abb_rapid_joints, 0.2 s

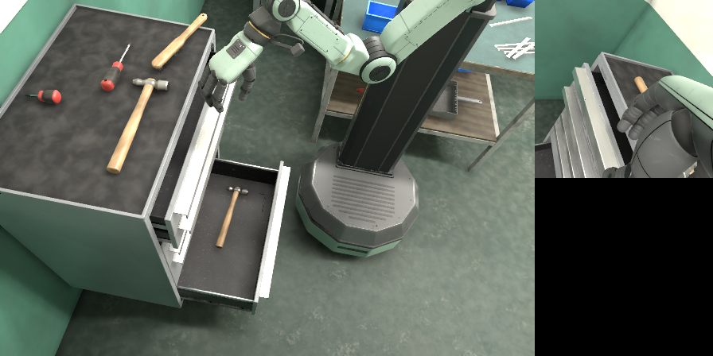R joints 69 27 104 15 -93 -19, 367 -555 1057, 4 -5 -100, 71 -70 7, 52, tips 19 20 149, 27 91 150, 5 91 150, -16 92 145. Torso joints 713. Camera 1044 -406 1816, -53 -2 -85, -17 98 8
MoveAbsJ [69.3,27.1,103.8,15.4,-92.5,-18.7], vmax, fine, tool0;
g_MoveTo 51.8;
Set_thumb [19.2,20.4,149.0];
Set_index [27.1,91.3,150.4];
Set_middle [5.3,91.3,149.9];
Set_ring [-16.1,92.1,145.5];
Set_torso [712.9];

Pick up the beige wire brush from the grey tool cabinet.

MoveAbsJ [72.0,28.6,101.0,11.8,-91.1,-13.8], vmax, fine, tool0;
g_MoveTo 52.0;
Set_thumb [19.1,20.5,149.0];
Set_index [27.1,91.4,150.4];
Set_middle [5.3,91.7,150.4];
Set_ring [-16.1,91.9,145.4];
